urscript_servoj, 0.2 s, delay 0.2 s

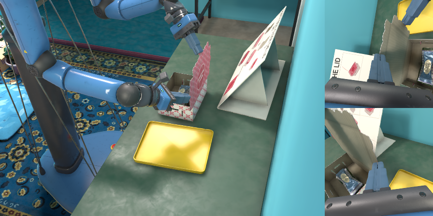R joints 7 -6 93 59 -50 109, 549 -124 148, 70 58 -43, 64 -77 -1, 0. L joints -14 4 111 20 -69 89, 565 16 258, 59 -49 -65, -71 7 -70, 0. Torso joints 778. Base. Camera 764 -1058 956, -23 71 -66, 96 26 -5
servoj([0.1189, -0.0983, 1.6156, 1.0340, -0.8716, 1.8999]) # right
rq_move(255) # right
servoj([-0.2528, 0.0681, 1.9378, 0.3523, -1.2093, 1.5551]) # left
rq_move(255) # left
set_torso([0.778])
set_base([0.000, 0.000, 0.0000])

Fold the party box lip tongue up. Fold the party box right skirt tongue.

servoj([-0.0100, -0.1746, 1.6875, 0.8188, -0.5867, 2.2102]) # right
rq_move(206) # right
servoj([-0.2688, -0.0398, 1.9352, 0.3758, -0.8997, 1.4210]) # left
rq_move(206) # left
set_base([0.000, 0.000, -0.0002])
